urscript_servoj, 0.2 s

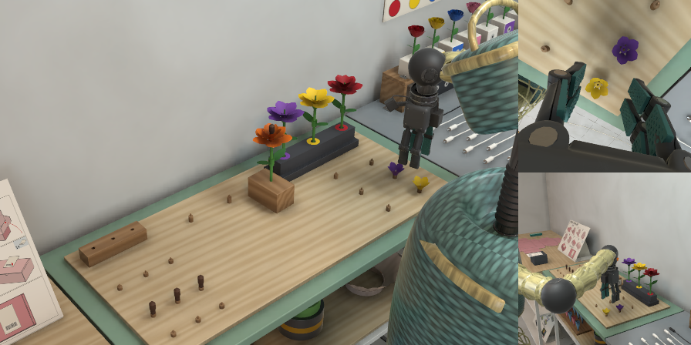R joints 170 82 15 129 -81 -88 26, 509 -448 116, 1 0 -100, 25 -97 0, 58. Torso joints 547. Base. Camera -335 905 1126, 59 -58 -57, -70 -72 0
servoj([2.9600, 1.4239, 0.2691, 2.2518, -1.4103, -1.5383, 0.4607])
rq_move(123)
set_torso([0.547])
set_base([0.000, 0.000, 0.0000])

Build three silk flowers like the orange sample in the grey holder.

servoj([2.8851, 1.5290, 0.3516, 2.2902, -1.4806, -1.6158, 0.4839])
